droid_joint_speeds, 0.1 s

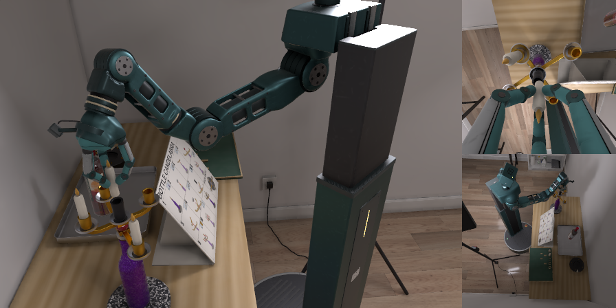R joints -78 70 76 18 -108 165, 169 565 424, 0 0 -100, 25 -97 0, 13, tips 0 -15 152, 13 7 152, -14 8 152. Torso joints 649. Base. Camera -511 856 901, 61 -59 -52, -70 -71 -2

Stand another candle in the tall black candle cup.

[0.00, 0.00, 0.00, 0.00, 0.00, 0.00, 1.00, 0.000, 0.000, 0.000, 0.000, 0.000, 0.000, 0.000, 0.000, 0.000, 0.000, 0.000, 0.000, 0.00]
